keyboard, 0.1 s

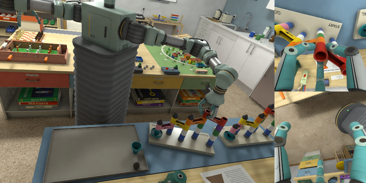R -708 409 1274, 0 100 0, 86 0 -51, 142, tips 0 -82 147, 71 41 147, -71 41 147. L 481 558 721, 0 100 2, 80 -1 61, 29, tips 0 24 146, 19 -10 145, -19 -11 145. Base. Camera 777, 10 55 83, 98 -17 0

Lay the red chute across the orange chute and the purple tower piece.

L> d1 r2 w1 z5 thumb 0 2 -1 index 2 -2 -1 middle -1 0 -1
